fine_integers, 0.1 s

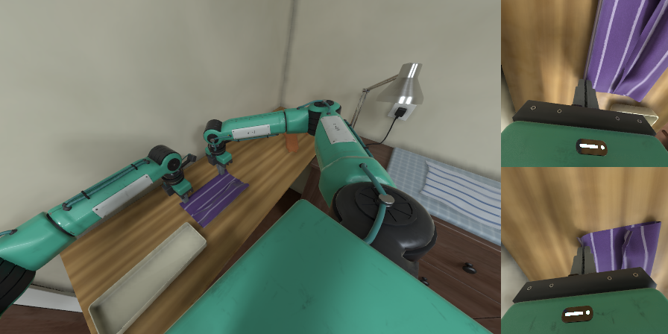R 580 -319 849, 1 0 -100, -99 -12 -1, 2. L 557 -127 851, 0 0 -100, -99 -13 0, 2. Base. Head -43 45. Camera 115 -58 1397, 51 -49 -71, -69 -73 0
58023,-31909,84906,-23508,20759,-143,181,55736,-12717,85060,-23581,20739,-9,215,0,0,0,-7579,7840

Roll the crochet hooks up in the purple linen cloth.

58036,-31923,85191,-23518,20757,-148,28,55711,-12633,85297,-23590,20731,24,529,-4,1,5,-7560,7842
